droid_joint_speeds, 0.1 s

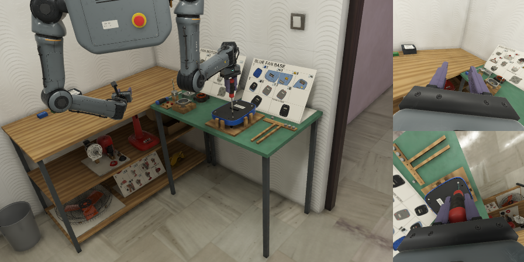R joints -7 -9 42 108 -19 -98 -43, 302 -435 253, -1 0 -100, -33 95 0, 30. L joints -5 18 -55 80 52 9 -155, 458 119 272, 99 -8 -6, -8 -100 0, 50. Torso joints 744. Base. Camera -1214 -107 933, 86 -7 -51, -14 -98 -11

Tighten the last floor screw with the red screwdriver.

[-0.04, 0.04, -0.04, -0.15, 0.01, 0.16, 0.04, 1.00, 0.00, 0.00, 0.00, 0.00, 0.00, 0.00, 0.00, 0.47, 0.000, 0.000, 0.000, 0.00]
